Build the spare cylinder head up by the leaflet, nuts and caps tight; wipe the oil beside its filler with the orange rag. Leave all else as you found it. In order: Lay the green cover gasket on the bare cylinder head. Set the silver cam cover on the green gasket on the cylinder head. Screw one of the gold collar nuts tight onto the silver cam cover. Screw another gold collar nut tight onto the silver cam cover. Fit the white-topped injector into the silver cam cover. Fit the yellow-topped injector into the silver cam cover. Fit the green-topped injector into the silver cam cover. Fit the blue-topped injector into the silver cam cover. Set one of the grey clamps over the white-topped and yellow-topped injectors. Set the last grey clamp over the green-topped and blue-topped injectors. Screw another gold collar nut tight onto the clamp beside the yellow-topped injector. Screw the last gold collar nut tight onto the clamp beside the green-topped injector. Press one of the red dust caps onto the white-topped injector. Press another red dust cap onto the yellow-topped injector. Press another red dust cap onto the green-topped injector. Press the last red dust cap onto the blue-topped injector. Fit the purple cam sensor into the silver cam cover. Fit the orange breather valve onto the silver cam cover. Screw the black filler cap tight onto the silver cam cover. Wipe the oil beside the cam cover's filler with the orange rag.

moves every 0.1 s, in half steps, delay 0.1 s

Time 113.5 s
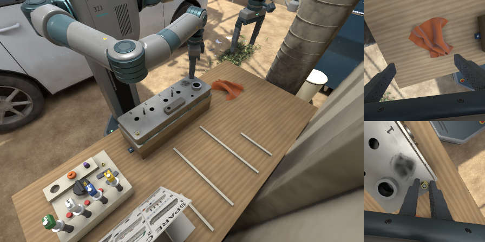C552 R512636422500600500479500598021e458573357 L576614453500600500417500445128e558560535

hold
hold
R496498500500496500479
hold
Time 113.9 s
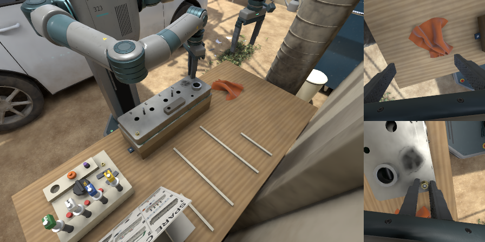C552 R512636422499600500461499592012e458573357 L576614453500600500417500445128e558560535

hold
hold
R498498500500518500500
R498498500498558500500e502494502
R498498500498600500500
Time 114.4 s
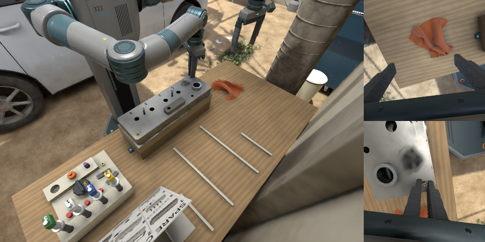C552 R512636422499600500465499594012e458573357 L576614453500600500417500445128e558560535

R498498500498628500500
R496498500498640500500
R496498500498644500500
R496498500498644500500
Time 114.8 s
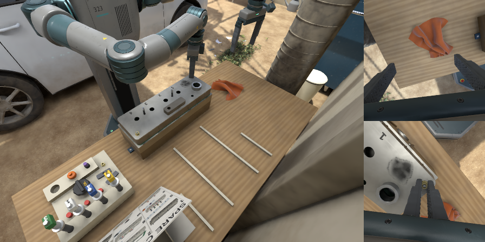C552 R512636422499600501533500595012e458573357 L576614453500600500417500445128e558561535

R496498500498644500500
R496498500498644500500
R496498500498644500500e504500504
R496498500498644500500
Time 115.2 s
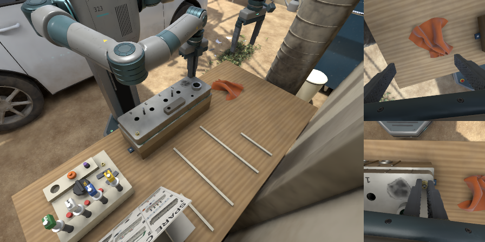C552 R512636422500600501591500542012e458575356 L576614453500600500417500445128e558561535

R496498500498644502500
R496498500498644502500
R496498500498644502500
R496498500498644500500
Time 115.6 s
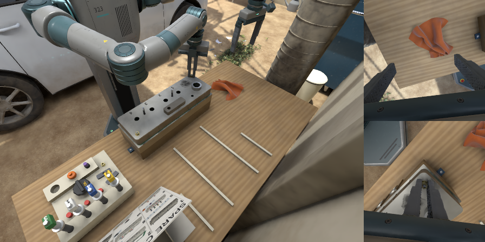C552 R512636422500600500593500463012e458575357 L576614453500600500417500445128e558561535

R496498500500644500500
R496498500500644500500
R496498500500644500500
R496498500500644500500e502508504
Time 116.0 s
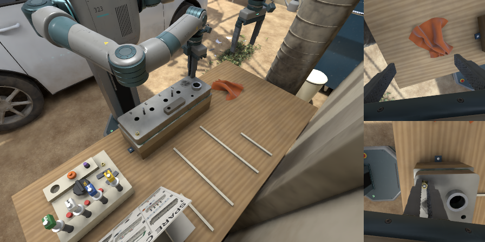C552 R512636422500600500538500407012e458577357 L576614453500600500417500445128e558561535

R496498500500644500500
R496498500500644500500
R496498500500644500500
R496498500500644500500e504506504
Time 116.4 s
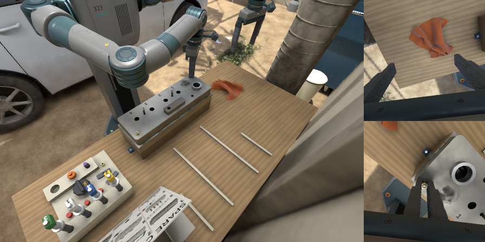C552 R512636422500600500459500409012e458579357 L576614453500600500417500445128e558560535

R496498500500644500500
R496498500498644502500
R496498500498644502500
R496498500500626500500
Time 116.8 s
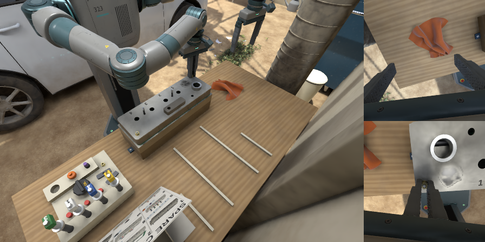C552 R512636422500600500406500467012e458580357 L576614453500600500417500445128e558561535

R498498500500586500500
hold
hold
hold
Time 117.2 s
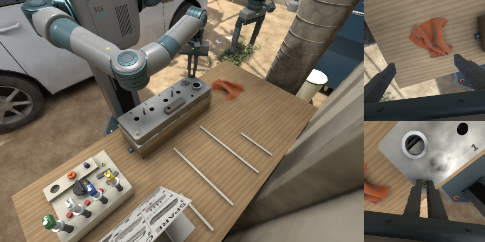C552 R512636422500600500401500513012e458581358 L576614453500600500417500445128e558561535

hold
R496498500500500500510
R496498500500500500509
hold
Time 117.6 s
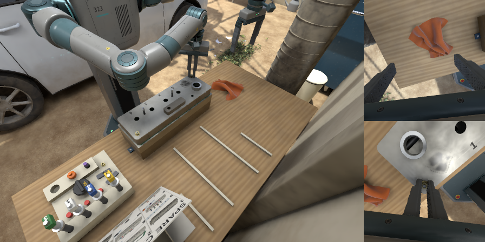C552 R512636422500600500401500514022e458581358 L576614453500600500417500445128e558561535

hold
R498498502500496500500
R498498502500464500500
R498498500500420500500
R498498500500384500500
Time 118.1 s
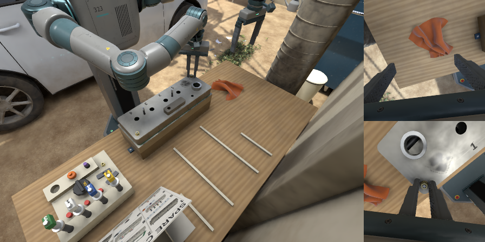C552 R512636422499600500400499504021e458581358 L576614453500600500417500445128e558561535

R496498500500364498500
R496498500502358500500e500484498
R496498500502356500500
R498498500500356500500
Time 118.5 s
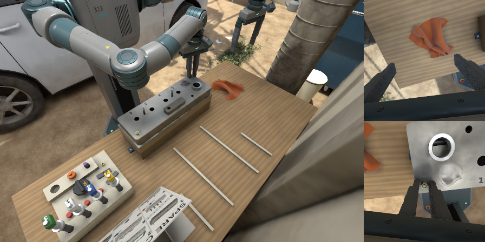C552 R512636422500600500423500436021e458579357 L576614453500600500417500445128e558561535

R498498500500358500500
R498498500500358500500
R496498500500358500500
R496498500502356500500
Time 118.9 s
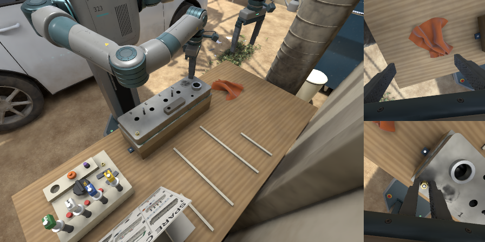C552 R512636422499600500493500400021e458577357 L576614453500600500417500445128e558561535

R496498500502356500500
R498498500502356500500e500490500
R498498500500356500500
R498498500500356498500
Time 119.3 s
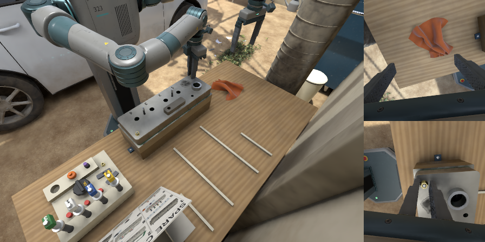C552 R512636422499600500567501426021e458576357 L576614453500600500417500445128e558560535

R496498502500356498500
R496498502502356500500
R498498500500356500500
R498498500500356500500
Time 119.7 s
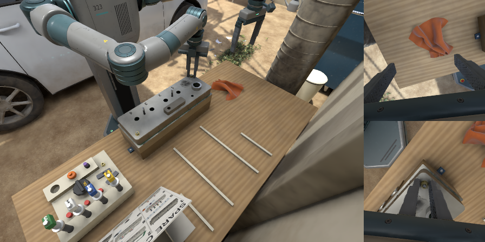C552 R512636422500600500600500497021e458575357 L576614453500600500417500445128e558560535

R498498500500358500500
R496498500502358500500
R496498500502358500500
R496498500502356500500
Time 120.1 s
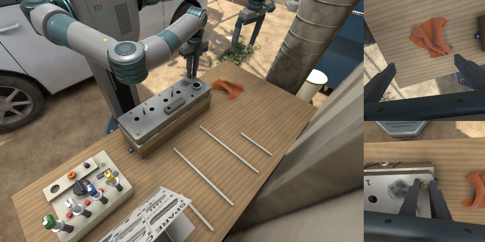C552 R512636422499600500571501570021e458574357 L576614453500600500417500445128e558560535

R498498500500356498500e502490500
R498498502500356498500
R498498502500360500500
R498496500502392500500
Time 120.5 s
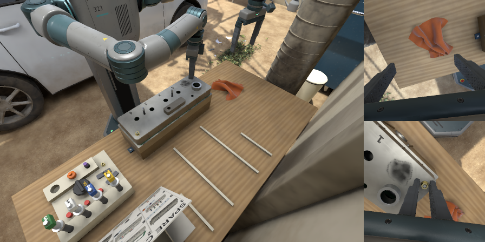C552 R512637422500600500499500600021e458573357 L576615453500600500417500445128e558561535

R496498500502436500500
hold
R496498500500492500479
hold
